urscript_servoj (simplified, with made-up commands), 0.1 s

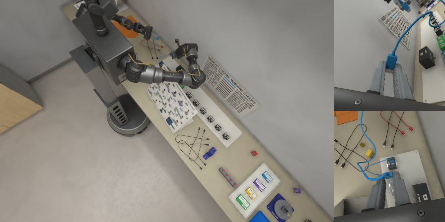R joints 72 42 -81 107 -59 3 62, 498 -124 1093, 1 58 -81, 100 -2 0, 15. L joints 38 43 -79 86 8 32 -9, 539 122 1037, 36 -93 0, -49 -19 -85, 15. Torso joints 930. Base. Camera -170 -749 2284, 25 21 -94, 77 -64 6
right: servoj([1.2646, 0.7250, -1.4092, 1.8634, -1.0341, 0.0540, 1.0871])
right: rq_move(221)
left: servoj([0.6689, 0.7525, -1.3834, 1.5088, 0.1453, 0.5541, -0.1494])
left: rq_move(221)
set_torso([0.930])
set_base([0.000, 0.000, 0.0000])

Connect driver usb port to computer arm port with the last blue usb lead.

right: servoj([1.2639, 0.7293, -1.4083, 1.8637, -1.0328, 0.0558, 1.0846])
right: rq_move(255)
left: servoj([0.6701, 0.7502, -1.3833, 1.5074, 0.1445, 0.5535, -0.1488])
left: rq_move(255)
set_base([0.000, 0.000, -0.0010])
